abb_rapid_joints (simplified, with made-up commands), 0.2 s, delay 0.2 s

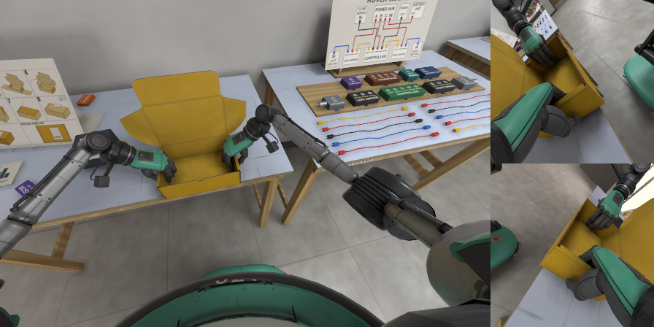R joints 46 16 -48 69 74 -76 -70, 487 -10 805, 1 1 -100, -17 99 1, 3, tips 15 40 122, 18 58 124, 4 59 124, -12 59 120, -28 59 110. L joints 22 45 -25 90 81 -74 -68, 445 234 804, 1 0 -100, -17 99 0, 3, tips 15 -38 123, 21 -55 126, 3 -56 125, -12 -57 121, -28 -56 109. Torso joints 292. Base. Head -5 50. Camera 104 -8 1338, 58 -5 -81, -9 -100 1
T_ROB_R: MoveAbsJ [46.4,15.9,-47.5,68.7,73.6,-76.2,-69.6], v10, fine, tool0;
T_ROB_R: g_MoveTo 2.9;
T_ROB_R: Set_thumb [14.9,40.5,121.7];
T_ROB_R: Set_index [18.4,58.2,124.4];
T_ROB_R: Set_middle [4.4,58.7,124.3];
T_ROB_R: Set_ring [-12.2,59.1,120.5];
T_ROB_R: Set_little [-27.7,58.7,109.5];
T_ROB_L: MoveAbsJ [22.3,45.0,-24.9,90.5,81.5,-73.6,-67.9], v10, fine, tool0;
T_ROB_L: g_MoveTo 2.8;
T_ROB_L: Set_thumb [15.3,-37.8,122.8];
T_ROB_L: Set_index [20.9,-55.2,125.7];
T_ROB_L: Set_middle [3.5,-56.0,124.6];
T_ROB_L: Set_ring [-12.1,-56.7,120.8];
T_ROB_L: Set_little [-28.0,-56.1,109.2];
Set_torso [292.0];
Set_base [0.0,0.0,0.0];
Set_head [-4.9,49.9];

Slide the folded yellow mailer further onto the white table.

T_ROB_R: MoveAbsJ [49.6,14.6,-46.2,61.5,75.0,-77.1,-74.3], v150, fine, tool0;
T_ROB_R: g_MoveTo 0.4;
T_ROB_R: Set_thumb [20.6,74.5,101.7];
T_ROB_R: Set_index [20.1,35.9,114.0];
T_ROB_R: Set_middle [4.8,47.7,119.2];
T_ROB_R: Set_ring [-11.8,55.7,119.3];
T_ROB_R: Set_little [-26.7,56.7,109.0];
T_ROB_L: MoveAbsJ [28.6,40.3,-27.6,84.5,79.1,-74.7,-68.0], v150, fine, tool0;
T_ROB_L: g_MoveTo 0.0;
T_ROB_L: Set_thumb [21.0,-75.1,101.0];
T_ROB_L: Set_index [19.3,-29.2,112.7];
T_ROB_L: Set_middle [4.6,-44.1,118.8];
T_ROB_L: Set_ring [-11.5,-53.7,119.4];
T_ROB_L: Set_little [-26.8,-52.4,108.6];
Set_base [0.1,0.0,0.0];
